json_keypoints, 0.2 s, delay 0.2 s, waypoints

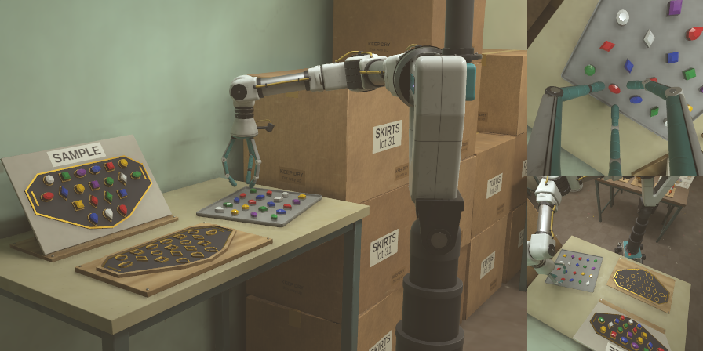R 515 -656 55, 0 1 -100, 18 98 1, 46, tips 0 -28 200, 26 15 200, -26 15 200. Base. Camera 156 1377 569, 14 -96 -23, -99 -15 0
{"arm": {"points": [514.9, -656.9, 174.7, 508.5, -688.3, 54.4, 520.5, -623.5, 54.9], "thumb": [0.0, -27.7, 199.8], "index": [26.1, 15.1, 199.8], "middle": [-26.2, 15.1, 199.8]}, "base": [0.0, 0.0, 0.000]}

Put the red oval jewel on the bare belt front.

{"arm": {"points": [517.7, -658.1, 162.2, 512.7, -680.3, 42.2, 521.9, -635.9, 42.1], "thumb": [0.0, -20.4, 198.8], "index": [17.3, 10.0, 198.8], "middle": [-17.3, 10.0, 198.8]}, "base": [0.7, -0.3, 0.000]}
